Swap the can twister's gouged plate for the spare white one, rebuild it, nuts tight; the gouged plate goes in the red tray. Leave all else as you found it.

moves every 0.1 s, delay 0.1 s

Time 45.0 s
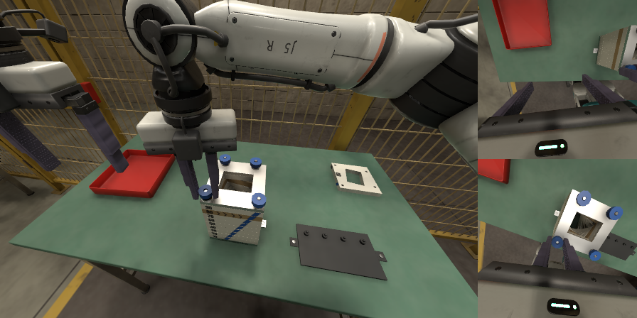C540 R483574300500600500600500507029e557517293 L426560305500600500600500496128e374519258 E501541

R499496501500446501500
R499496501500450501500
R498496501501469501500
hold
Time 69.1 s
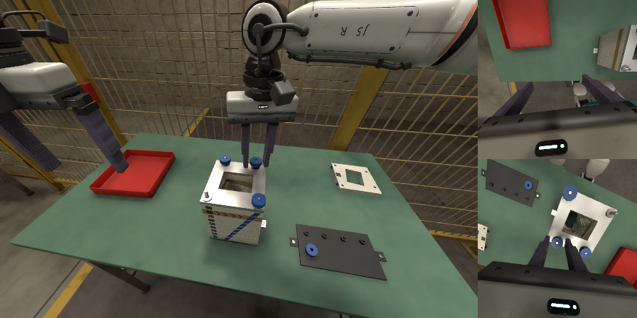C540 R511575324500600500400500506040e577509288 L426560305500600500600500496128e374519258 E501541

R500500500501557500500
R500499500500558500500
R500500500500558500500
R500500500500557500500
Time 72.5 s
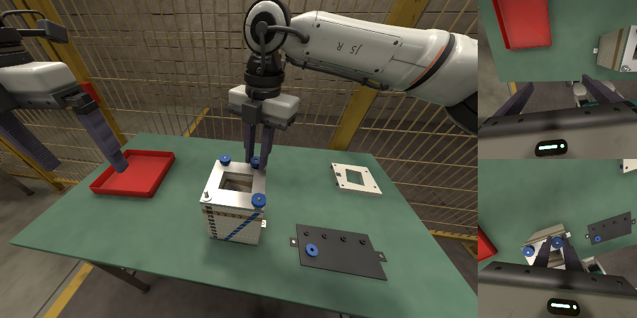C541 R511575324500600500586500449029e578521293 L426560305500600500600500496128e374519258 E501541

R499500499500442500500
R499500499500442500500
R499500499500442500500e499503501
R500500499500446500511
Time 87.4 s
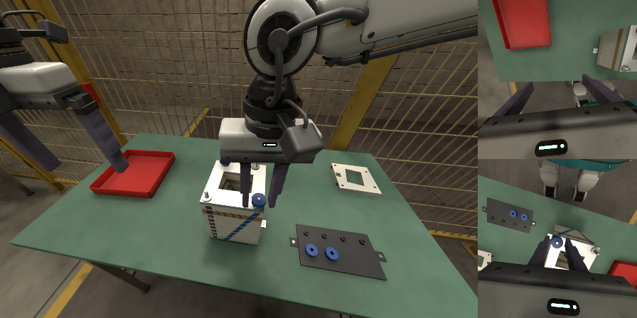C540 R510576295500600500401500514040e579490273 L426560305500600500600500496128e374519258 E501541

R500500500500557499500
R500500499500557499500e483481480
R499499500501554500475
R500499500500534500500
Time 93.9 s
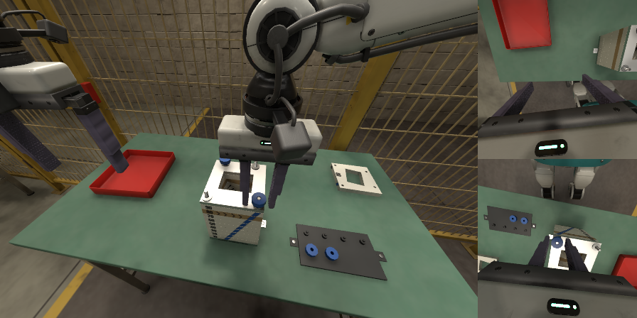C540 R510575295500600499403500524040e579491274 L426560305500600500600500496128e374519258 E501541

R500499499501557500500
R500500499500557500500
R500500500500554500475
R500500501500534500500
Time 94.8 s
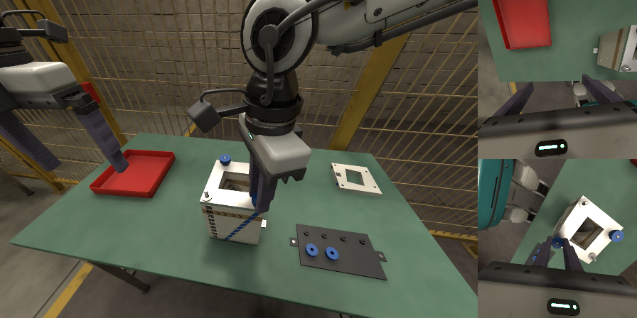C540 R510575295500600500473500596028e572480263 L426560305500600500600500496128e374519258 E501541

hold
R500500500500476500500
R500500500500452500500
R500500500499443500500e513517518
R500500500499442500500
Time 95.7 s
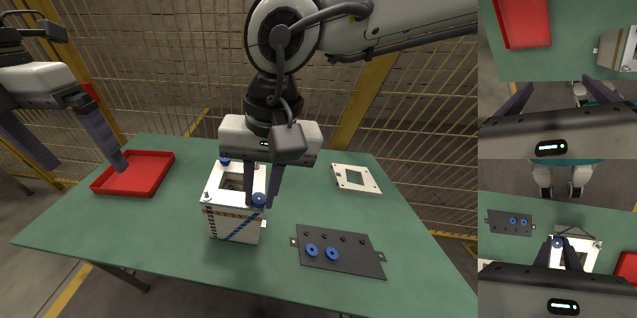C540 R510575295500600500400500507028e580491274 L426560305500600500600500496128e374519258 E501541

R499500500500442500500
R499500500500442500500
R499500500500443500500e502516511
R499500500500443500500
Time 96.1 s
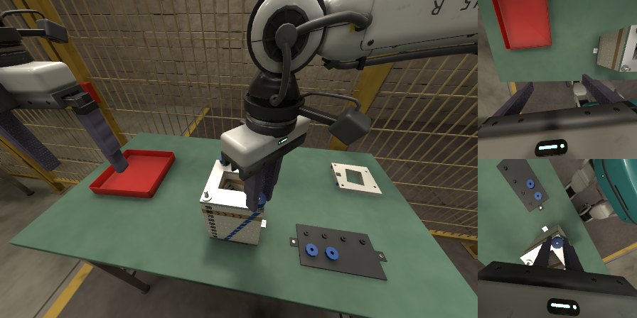C540 R510575295500600500430500429028e583499280 L426560305500600500600500496128e374519258 E501541

R499500500500442500500
R499500500500442500500
R499500500500442500500e499514508
R499500500500442500500
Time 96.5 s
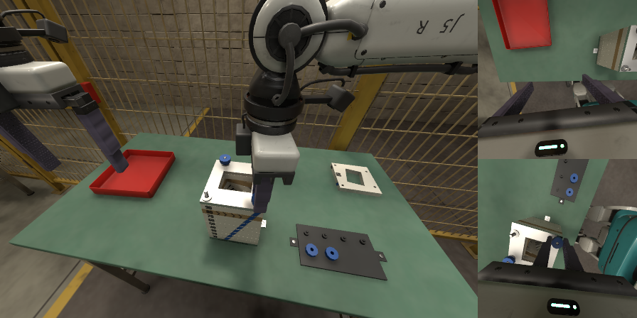C540 R510575295500600500509500400028e584507284 L426560305500600500600500496128e374519258 E501541

R499500500500443500500
R499500499500443500500
R499500499500442500500e497513507
R499500499500442500500
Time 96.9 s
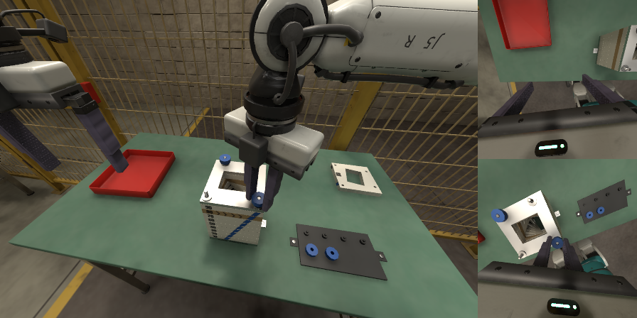C540 R510575295500600500582500442028e584514288 L426560305500600500600500496128e374519258 E501541

R499500499500442500500
R499500499500442500500e498511505
R499500499500442500500
R499500499500442500500
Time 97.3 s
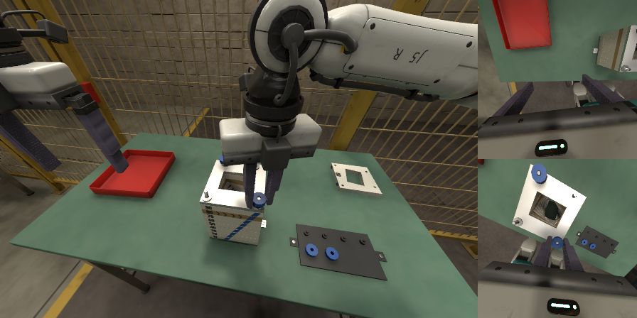C541 R510575295500600500597500526028e584520290 L426560305500600500600500496128e374519258 E501541

R500500499500442500500
R500500499500446500511
R500500499500467500500e498503501
R500500500500488500500
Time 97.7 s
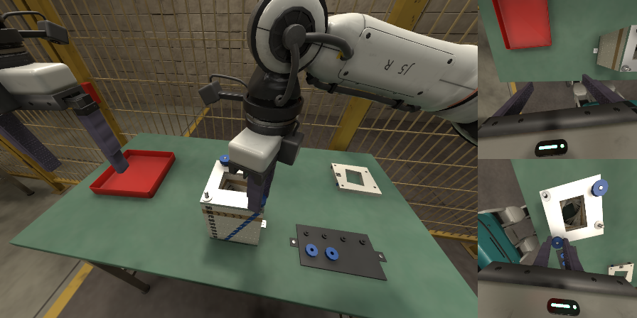C540 R510575295500600500545500590028e583526293 L426560305500600500600500496128e374519258 E501541

hold
hold
hold
R500500500500505500500
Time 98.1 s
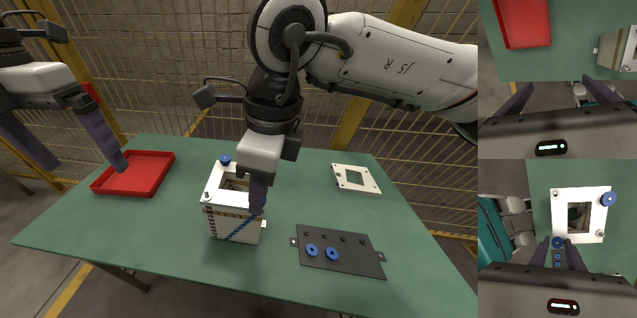C540 R510575295500600500535500594039e583525292 L426560305500600500600500496128e374519258 E501541

R500500500500525500500
R500500500500546500500
R500500500500555500500
R500500500500557500500e502486495
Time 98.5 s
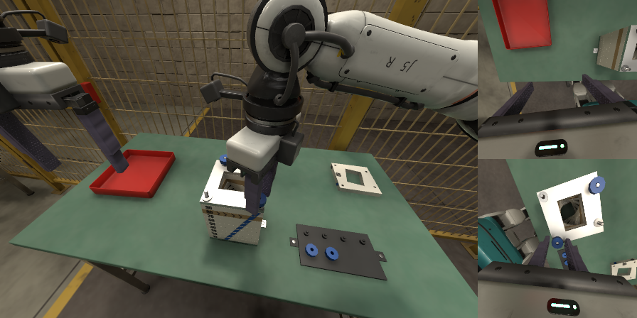C540 R510575295500600500566500575039e583523292 L426560305500600500600500496128e374519258 E501541

R500500500500558500500
R500500500500558500500
R500500500500558500500e502486494
R500499500500558500500
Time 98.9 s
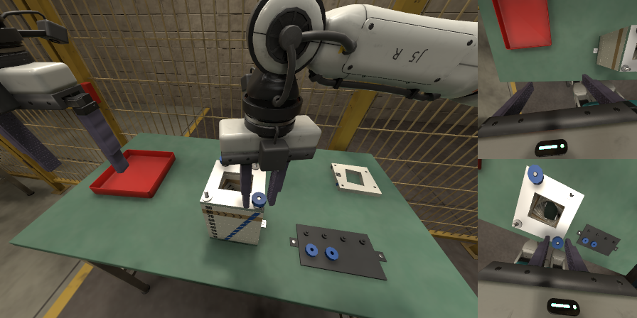C540 R510575295500600500600500499039e584518290 L426560305500600500600500496128e374519258 E501541

R500499500500557501500
R500500500500557501500e502485492
R500500500500558500500
R500500500500558500500
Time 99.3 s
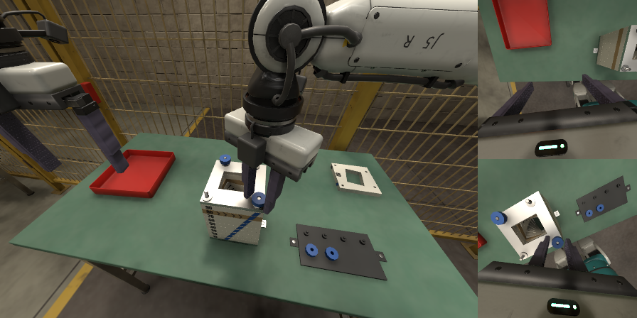C540 R510575295500600500564500423039e584511287 L426560305500600500600500496128e374519258 E501541

R500500499500557500500
R500500500500557500500e499482490
R500500500500557500500
R500499500500558500500
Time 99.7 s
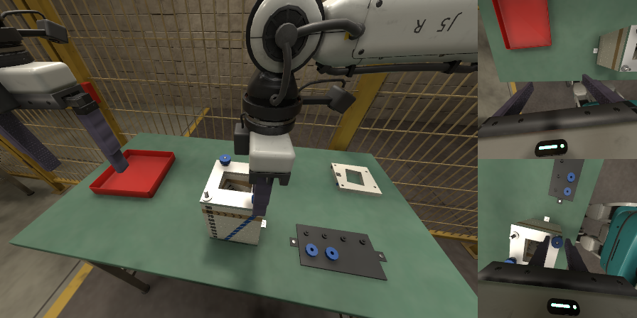C540 R510575295500600500482500402039e583504283 L426560305500600500600500496128e374519258 E501541

R500500500500558500500
R500500500501557500500e495481487
R500500500501557500500
R500500500500558500500
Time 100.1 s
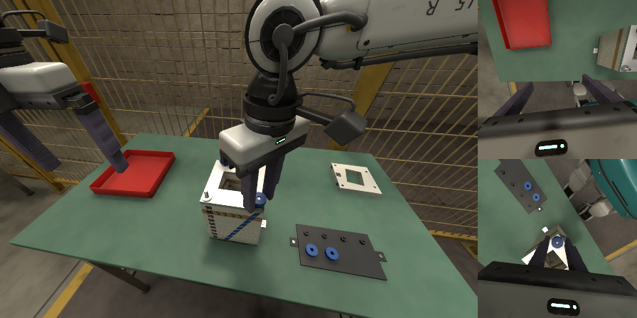C541 R510575295500600500413500450039e582497278 L426560305500600500600500496128e374519258 E501541

R500500500500558500500e492481486
R500499500500557500500
R500499499500557500500
R500500500500557500500
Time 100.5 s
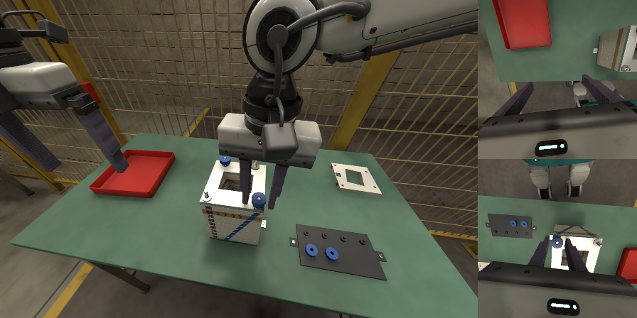C540 R510575295500600500406500534039e579489272 L426560305500600500600500496128e374519258 E501541

R500500500500557500500e485481480
R500500500500554500476
R500500500500534500500
hold
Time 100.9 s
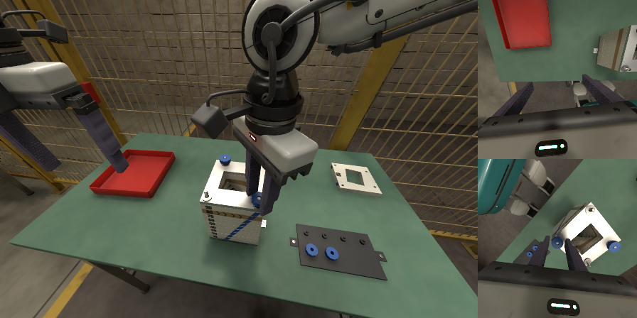C540 R510575295500600500464500593039e573481264 L426560305500600500600500496128e374519258 E501541

R500500500500501500500
R500500500
hold
hold
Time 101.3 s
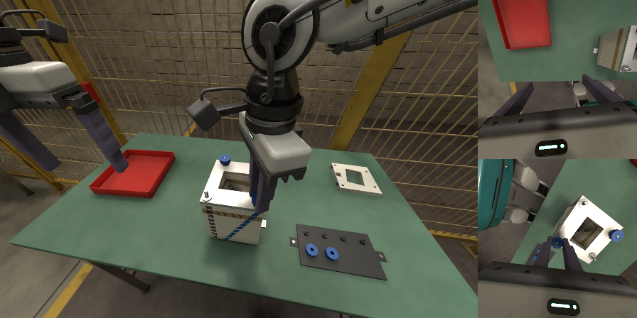C540 R510575295500600500474500596027e572480263 L426560305500600500600500496128e374519258 E501541

hold
R500500500500476500500
R500500500500452500500
R500500500500443500500
R500500500500442500500
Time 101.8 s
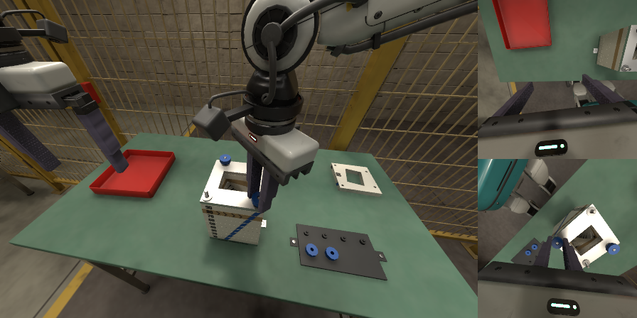C540 R510575295500600500451500587027e575483267 L426560305500600500600500496128e374519258 E501541

R500500500500442500500
R500500500500443500500e509517515
R499500500499443500500
R499500500499442500500
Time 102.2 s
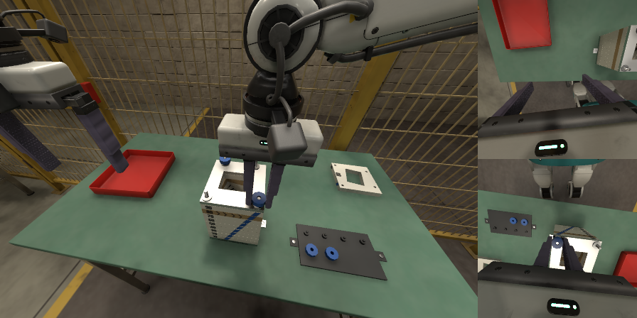C540 R510575295500600500400500508027e580492274 L426560305500600500600500496128e374519258 E501541

R499500501500442500500e505517512
R499500500500443500500
R499500500500443500500
R499500500500442500500
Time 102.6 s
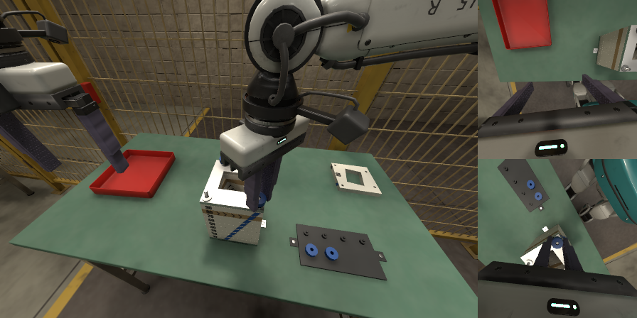C540 R510575295501600500430501429027e583499280 L426560305500600500600500496128e374519258 E501541

R499500500499442500500e502516509
R498500500499442500500
R498500500499442500500
R498500500499443500500e501514508
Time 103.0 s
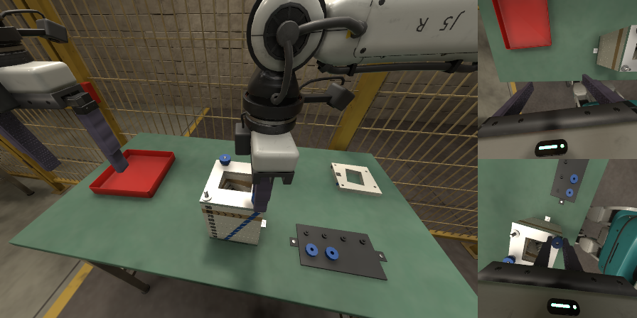C540 R510575295501600501509500400027e584507284 L426560305500600500600500496128e374519258 E501541

R499500499499443500500
R499500499499442500500
R499500499499442500500
R499500499499442500500e497513506
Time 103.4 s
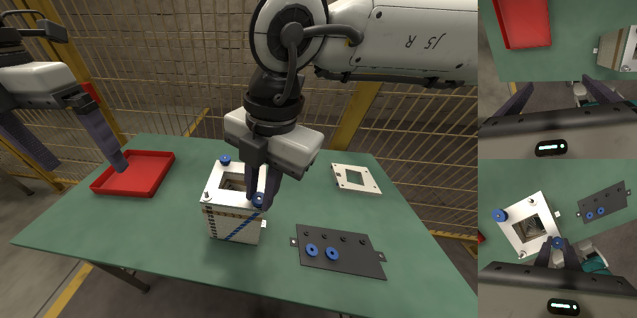C540 R510575295500600501582500443027e584514288 L426560305500600500600500496128e374519258 E501541

R499500499499442500500
R499500499500442499500
R499500499500442499500
R500500499500442499500e497511505
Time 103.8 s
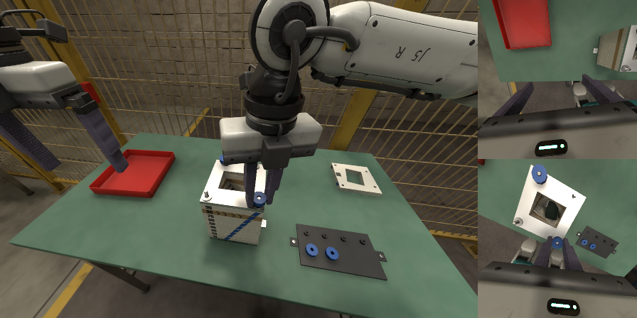C540 R510574295500600500597500526027e584520290 L426560305500600500600500496128e374519258 E501541

R500500499500443500500
R500500499500447500513
R500500499500466499500
hold
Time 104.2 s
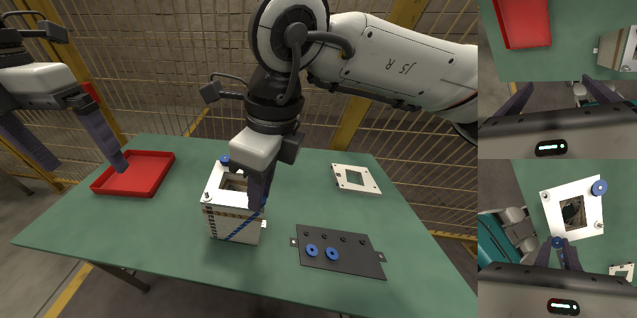C540 R510575295500600500545500589027e583526293 L426560305500600500600500496128e374519258 E501541

R500500500500498500500
R500500500500504500500
R500500500500524500500e502492497
R500500500500544500500
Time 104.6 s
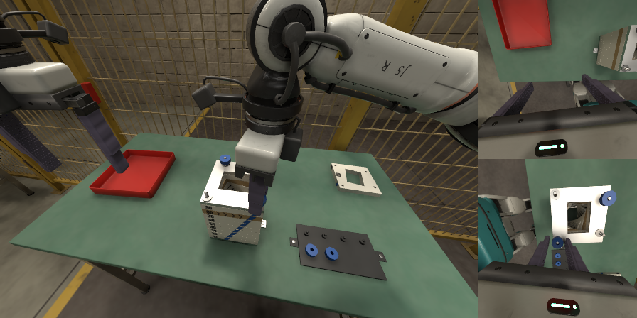C540 R510575295500600500537500593040e582526293 L426560305500600500600500496128e374519258 E501541

R500500500500554500500
R500500500500555500500
R500500500500555500500e503486495
R500500500500556500500
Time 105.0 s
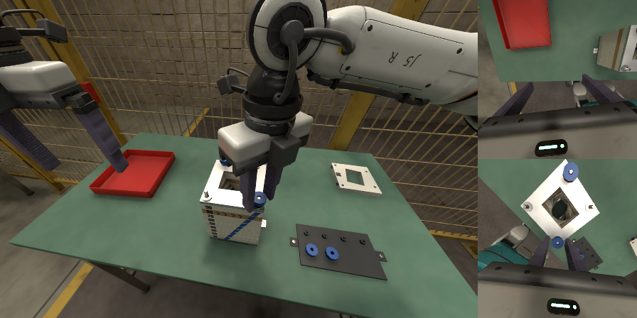C540 R510574295500600500590500544040e583521291 L426560305500600500600500496128e374519258 E501541

R500499500500556500500
R500500500500555500500e502485493
R500500500500555500500
R500499500500556500500
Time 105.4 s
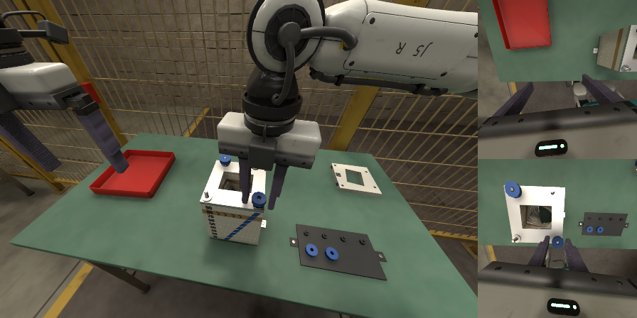C540 R510575295500600500593500463040e584515289 L426560305500600500600500496128e374519258 E501541

R500500500500556500500
R500500500501555500500
R500500500501555500500e501484491
R500500500500555501500
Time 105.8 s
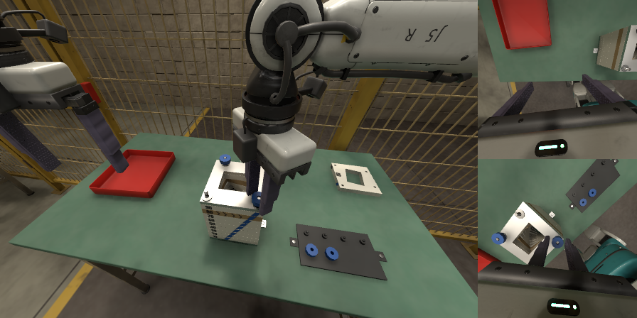C540 R510575295501600500534500406040e584509286 L426560305500600500600500496128e374519258 E501541

R500500500500555501500
R500500500500556500500e498483490
R500500500500556500500
R500499500500551500475
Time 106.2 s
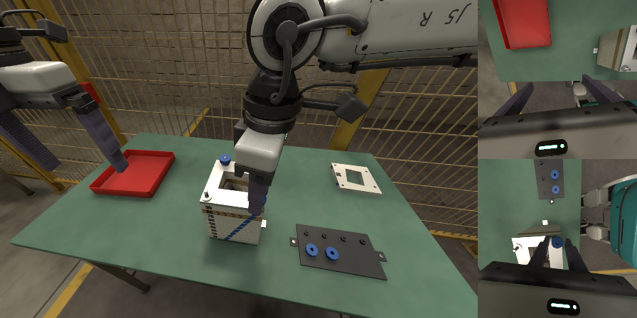C540 R510575295500600500453500412040e583502282 L426560305500600500600500496128e374519258 E501541

R500500500500532500500
hold
hold
hold
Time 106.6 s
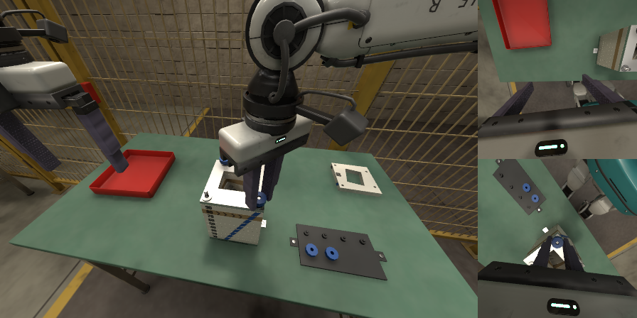C540 R510574295500600500416500445028e583498279 L426560305500600500600500496128e374519258 E501541

hold
R499499500500476500500e501504503
R499499500500451500500
R499498500500442500500
R499497500500442500500
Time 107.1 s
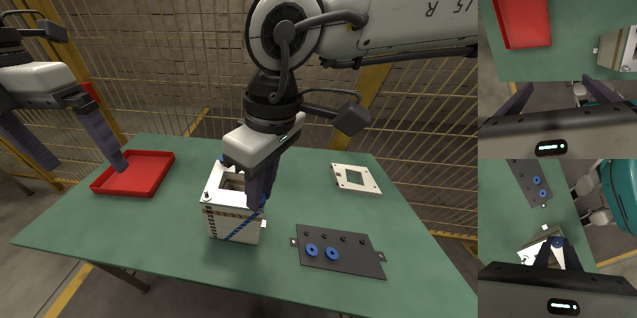C540 R510575295500600500441500420028e583501281 L426560305500600500600500496128e374519258 E501541

R499496500500442500500e502514508
R499496500500441500500e502513507
R499496500500441500500e501514508
R499496500500442500500e501515508
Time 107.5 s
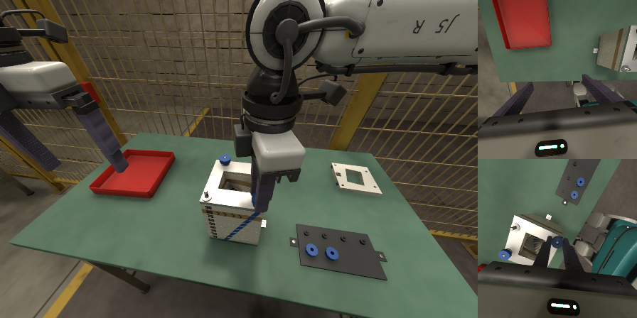C541 R510574295501600500524500403028e584508285 L426560305500600500600500496128e374519258 E501541

R499496500500442500500e500514507
R499496500499442500500e500514506
R499496500499442500500e499513506
R499496500500442500500e498513506
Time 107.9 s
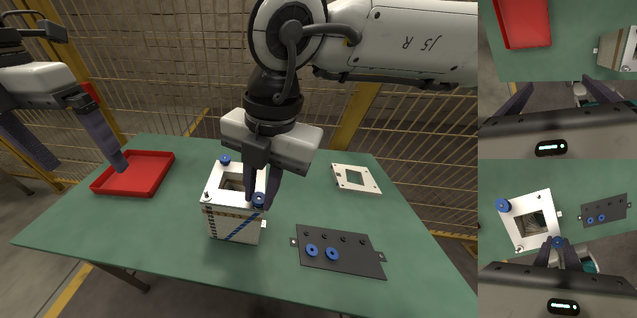C541 R510574295500600500590500456028e584515288 L426560305500600500600500496128e374519258 E501541

R499496500500442500500e498513506
R499496500500442500500e497512505
R499496500500442500500e499505502
R499496500500445500500e500499500
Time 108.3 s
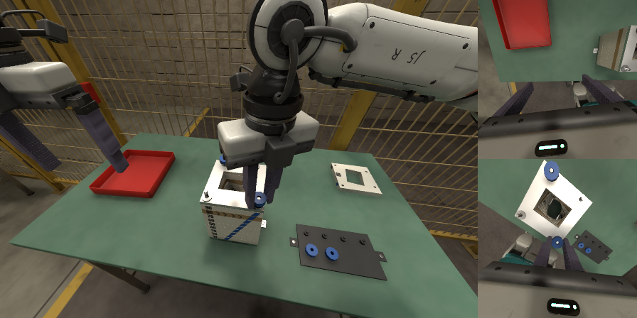C541 R510574295500600500591500541028e583521291 L426560305500600500600500496128e374519258 E501541

R500498500500466500500e500497499
R500500500500488500500
hold
hold
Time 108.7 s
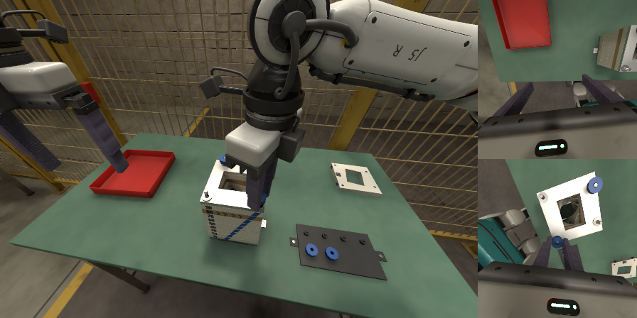C540 R510573295500600500558500581028e583520291 L426560305500600500600500496128e374519258 E501541

R500491500500502500500
R501483500500507500500
R509483498500518500500
R519488496500530500500
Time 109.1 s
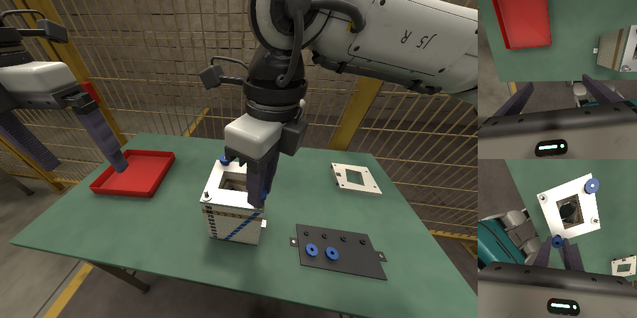C540 R510570295500600500562500579028e583518290 L426560305500600500600500496128e374519258 E501541

R528499495500535500500
R534511494500537500500e534500484
R538523493499542500500e540505480
R541532493499547500500e543510477
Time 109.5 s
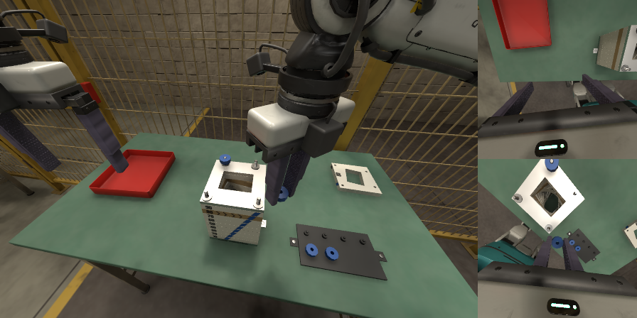C540 R521569293500600501592500540028e594517285 L426560305500600500600500496128e374519258 E501541

R543537493500550500500
R544538492500552499500
R544538491499553499500
R544538492500553500500
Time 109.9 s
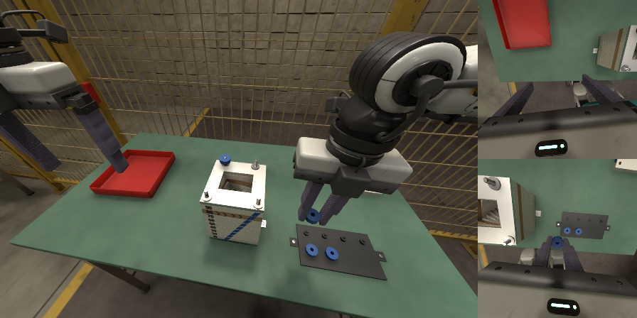C540 R539584290500600500594500467028e613523273 L426560305500600500600500496128e374519258 E501541

R544538492500553500500e534520460
R544538492500553500500
R543538492500553499500
R541538492500551499500
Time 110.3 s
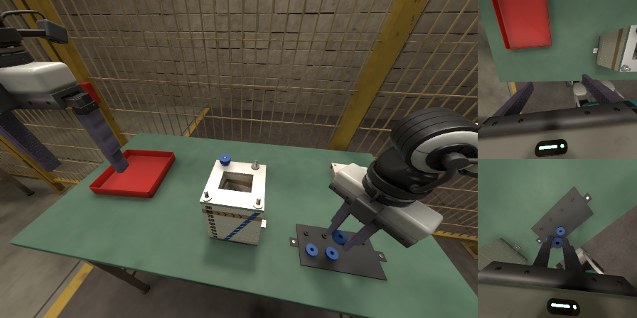C540 R559601286499600500541500409028e628533256 L426560305500600500600500496128e374519258 E501541

R529536495500543499500
R516533497500532499500
R506524499500518499500
R501514500501506500512
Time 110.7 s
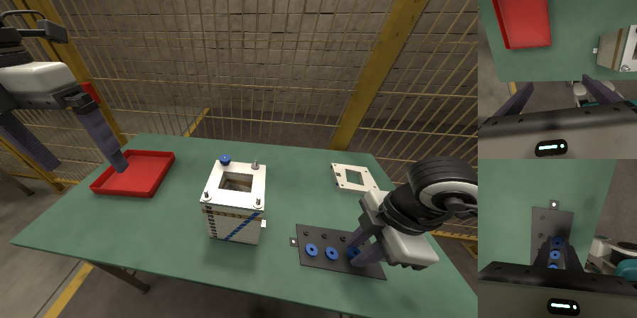C540 R571617284500600499478499402028e634541243 L426560305500600500600500496128e374519258 E501541

R500506500
hold
hold
hold
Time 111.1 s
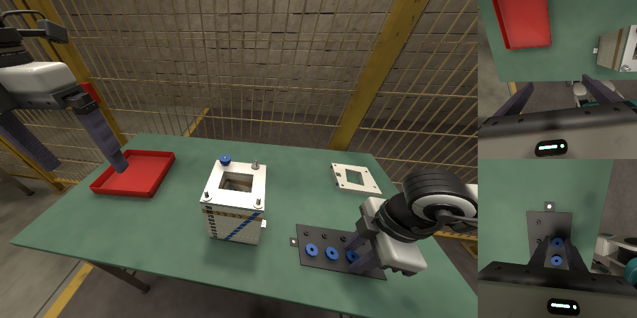C540 R572621283500600500473500404040e634542243 L426560305500600500600500496128e374519258 E501541

hold
R500489501
R499476501500502500500
R493465503500513500500e497486506
R484459508500526500500
